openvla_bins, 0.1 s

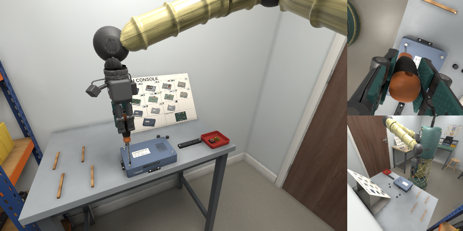R -158 26 511, 0 90 44, -48 -39 79, 31. Base. Camera 472, 1 -90 -44

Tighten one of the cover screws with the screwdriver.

127 128 128 128 92 110 49 128 128 128
